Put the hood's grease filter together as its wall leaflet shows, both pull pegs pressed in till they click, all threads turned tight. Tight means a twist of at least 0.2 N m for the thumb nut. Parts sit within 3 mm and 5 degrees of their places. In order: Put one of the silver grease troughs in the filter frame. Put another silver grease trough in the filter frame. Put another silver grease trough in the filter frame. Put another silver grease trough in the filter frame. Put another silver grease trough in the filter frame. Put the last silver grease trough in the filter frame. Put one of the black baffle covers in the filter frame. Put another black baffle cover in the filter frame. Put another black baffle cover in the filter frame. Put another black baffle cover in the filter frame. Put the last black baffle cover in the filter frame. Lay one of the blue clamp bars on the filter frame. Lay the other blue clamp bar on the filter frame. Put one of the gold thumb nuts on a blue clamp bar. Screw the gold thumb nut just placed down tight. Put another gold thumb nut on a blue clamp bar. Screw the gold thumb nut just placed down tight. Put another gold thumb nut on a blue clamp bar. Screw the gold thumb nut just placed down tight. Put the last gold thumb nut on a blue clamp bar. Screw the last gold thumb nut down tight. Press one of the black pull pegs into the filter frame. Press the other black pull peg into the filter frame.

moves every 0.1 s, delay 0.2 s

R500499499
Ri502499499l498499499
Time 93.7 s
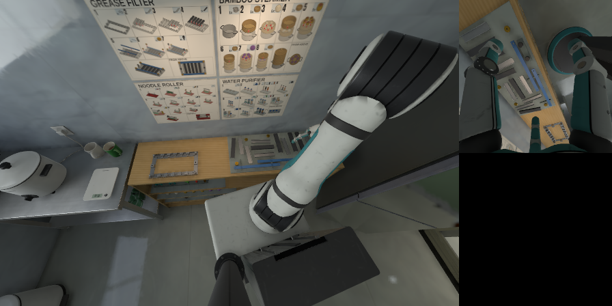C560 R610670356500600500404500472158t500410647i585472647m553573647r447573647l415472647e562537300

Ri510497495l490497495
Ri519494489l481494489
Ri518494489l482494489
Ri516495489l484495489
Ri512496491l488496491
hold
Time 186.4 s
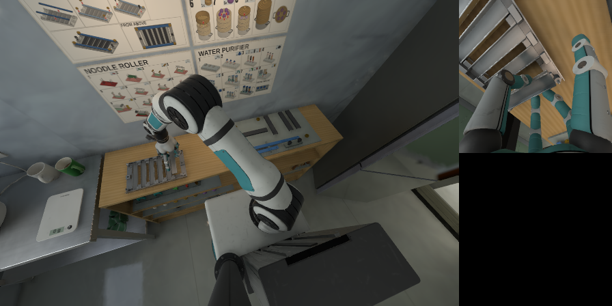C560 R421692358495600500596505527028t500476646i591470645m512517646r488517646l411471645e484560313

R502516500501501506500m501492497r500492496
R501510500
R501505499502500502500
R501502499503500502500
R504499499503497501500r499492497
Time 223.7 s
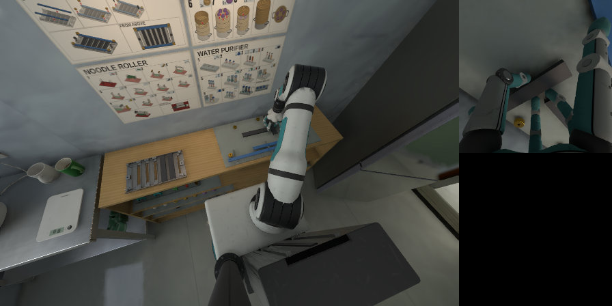C560 R576703418500600500404500472036t500474647i609464633m515521647r485521647l390464632e556572345

Rt500503498m498497498r502498498
R500500499t500507496i502499498m496494496r503495497l497499498
Rt500511494i499501501m494492495r505493496l501500501
Rt500513494i496502504m494491495r505492496l504502503
Ri494502505l506502505
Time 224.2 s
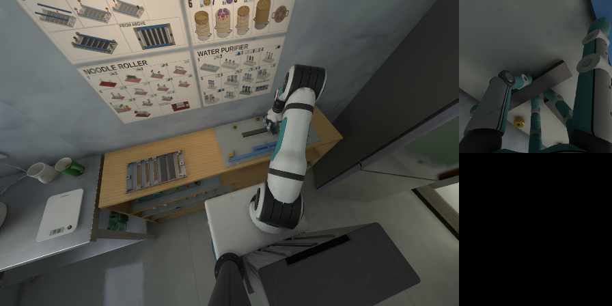C560 R575703418500600500404500472030t500476647i609464633m513518647r487518646l390464632e556572345

R500496498i495501504r504492496l506502505
R500492498t500511495i495501503r504491496l506502505
R500484498
R500477497
R496471493i495502503m496490496
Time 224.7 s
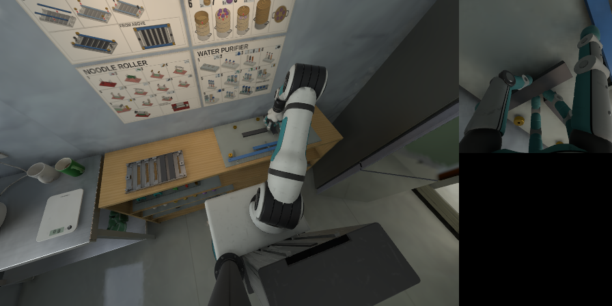C560 R575700418500600500404500472028t500477647i600467640m512518647r488518646l399467639e556570343

R490469489i493502504
R478473486
R465481483i495502503r503491496
R452491479
R444497476i497501501m497490495
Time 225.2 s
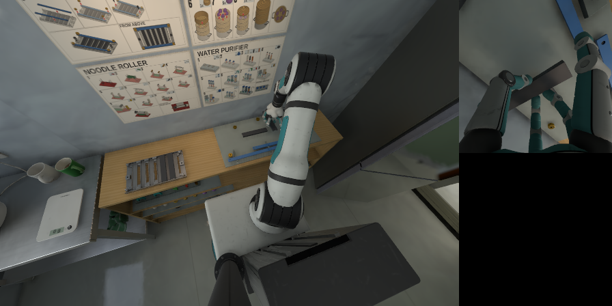C560 R569687413500600500404500472028t500477647i594469643m512518647r488518646l400468640e553560337

R440499474
R440500473
R440500471i499501501
R440500470
R440501471
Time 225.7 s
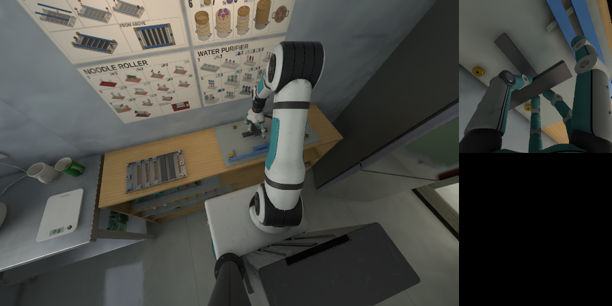C560 R538686401501600500404501472028t500477647i590471644m512518646r488518646l400468640e539551330

R441501471
R441500470
R441500470
R441501471
R441501471t500512494m498490496r502491496
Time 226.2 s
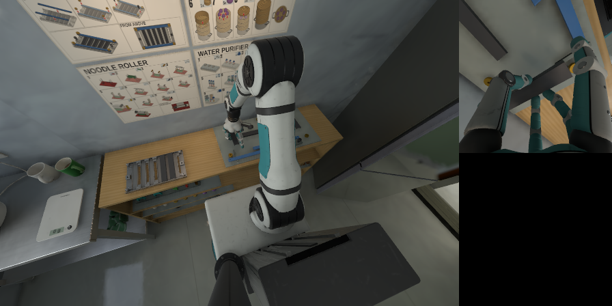C560 R506687385501600500404501472028t500477647i589471645m512518646r488518646l400468640e524546323

R441500471
R441500471
R441500471
R441500471
R441500471
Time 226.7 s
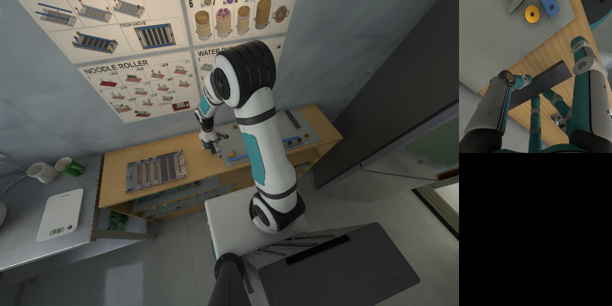C560 R473688370501600500404501472028t500476647i589471645m512517647r487517646l400468640e510546317

R441501471
R441501471
R441500471
R441500471
R442500470
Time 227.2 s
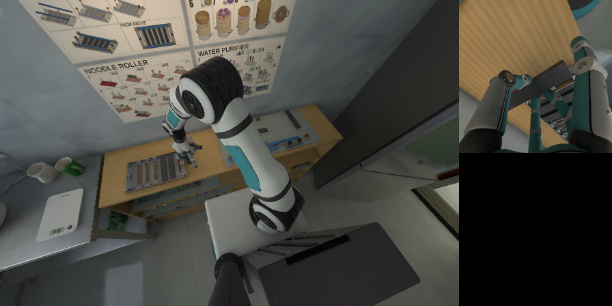C560 R438689354501600500404501472028t500476647i589471645m512517647r487517646l400468640e491552309

R442500471
R442500472t500513494m499490496r501491496
R449500474
R458500478
R470499485
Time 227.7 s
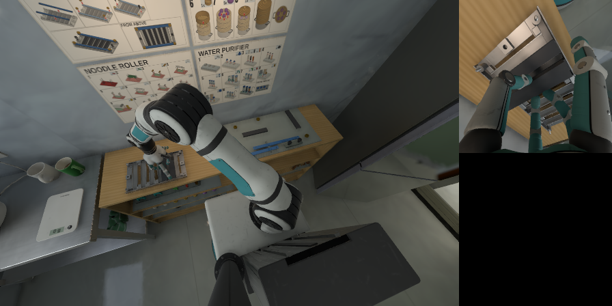C560 R409689340501600500404501472028t500476647i589471645m513517647r487517646l400468640e479559304

R482499490
R492499495
hold
hold
hold
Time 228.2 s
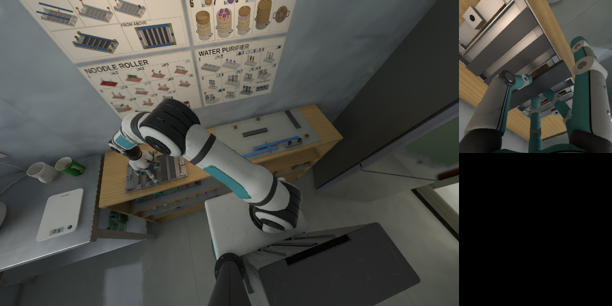C560 R397690335501600500404501472028t500476647i589471645m513517647r488517646l400468640e472566301

hold
Rr500491497
R503498500
hold
hold
hold
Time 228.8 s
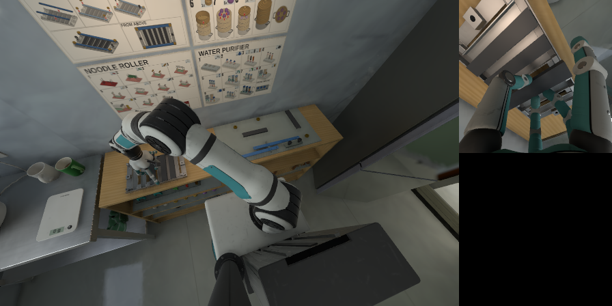C560 R397690335500600500404500472028t500476647i589471645m513517647r487517646l400468640e472566301

R499504498500500497500
R498509497501500494500
R498515497501499492500
R498517497501499492500
R499515498501499495500
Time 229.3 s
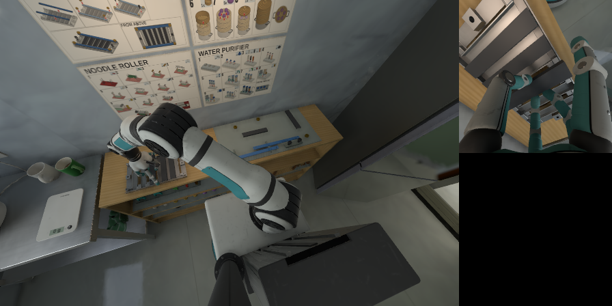C560 R397692334506600501404506472028t500476647i589471645m513517647r487517646l400468640e470569301

R500509499
R501504500499500500500
R502502500497501499500
R503501500498503499500
R504500501499505501500
